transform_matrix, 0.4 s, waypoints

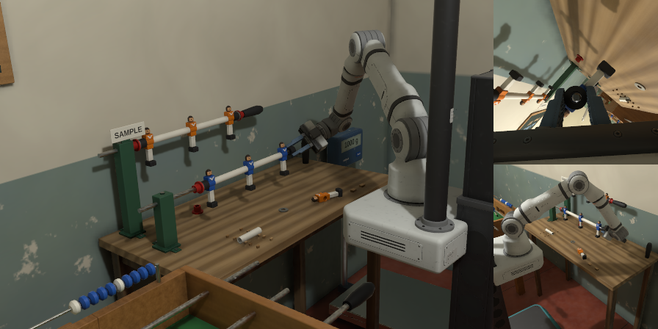R 611 -118 141, 30 89 -36, -70 -5 -71, 27. Base. Camera -644 1293 692, 69 -65 -30, -70 -71 -5
matrix: 0.647 -0.702 0.298 0.611 -0.462 -0.050 0.886 -0.118 -0.606 -0.711 -0.356 0.141; gripper: 0.027
base: 0.000 0.000 0.000

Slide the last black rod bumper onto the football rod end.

matrix: 0.647 -0.702 0.297 0.609 -0.461 -0.050 0.886 -0.084 -0.607 -0.710 -0.356 0.140; gripper: 0.022
